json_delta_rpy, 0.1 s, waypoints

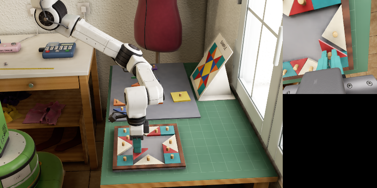R 665 -420 799, 0 0 -100, -4 -100 0, 10. Base. Camera 653 -1467 1652, 3 86 -51, 100 -5 -3

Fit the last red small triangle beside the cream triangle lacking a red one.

{"arm": {"position": {"x": 0.0, "y": 0.1, "z": -3.9}, "rotation": {"roll": -0.1, "pitch": -0.1, "yaw": 0.0}, "grip": 0.00}, "base": {"forward": -0.1, "left": -0.3, "turn_left": 0.0}}
